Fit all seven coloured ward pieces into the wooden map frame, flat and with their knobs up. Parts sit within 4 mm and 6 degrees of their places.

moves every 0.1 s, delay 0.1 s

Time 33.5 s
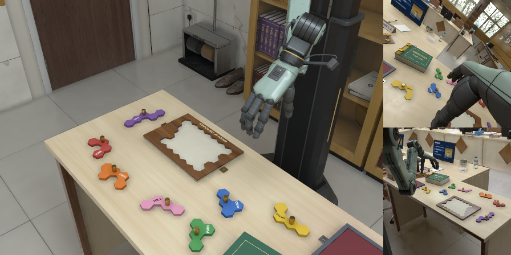C538 R552672477500600500422500438115t519487648i527625649m505626650r484626645e583671563

hold
Rm500498500
Ri497500500m500477498r500488501
Ri495500500m501448482r500451492
Ri493500499m502437455r502430465
Rm502455450r503442438
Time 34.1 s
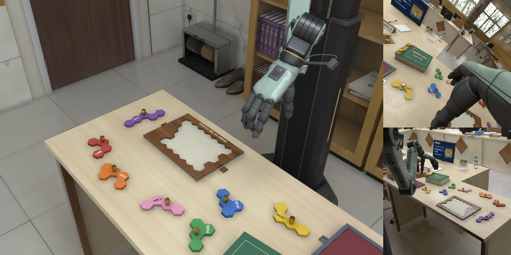C538 R552672477500600500422500438098t519487648i523624649m506583639r483590642e583671563

Rm502482466r503474446
hold
Rm500499493
Ri500501500m500499494
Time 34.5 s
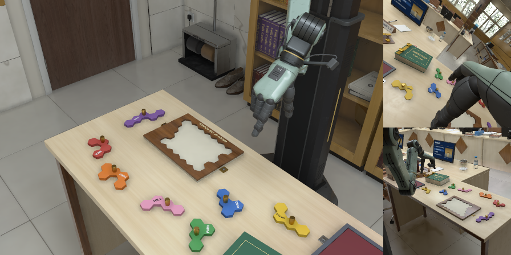C538 R552672477500600500422500438081t520487647i520621650m508553595r486548581e583671563

R501500498500498500500t500503501i500497500
R502500496500496500500t500507501i500493500
R504500490500491500500t500510501i500491500
R506500484500485500500t500511500i500491500
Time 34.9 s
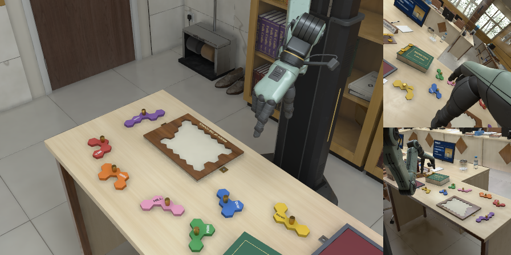C538 R552672475500600500425500434072t520492649i520615650m508552589r486548580e582671563

R509499478500479500500t500510500i500490500
R511499472499473500500t500510500i500490500
R513500468499470500500t500510500i500490500
R514501467500469499500t500511500i500490500
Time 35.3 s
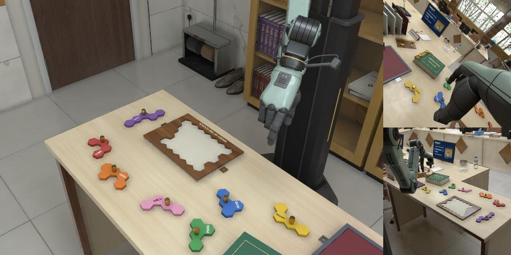C538 R557672464499600500453500412052t520506649i520602650m508552589r486548580e580668557

R514509467499468499500t500511500i500489500
R514520468499469499500t500510500i500489500
R512534471499472499500t500510500i500489500
R511545474499475499500t500510500i501489500
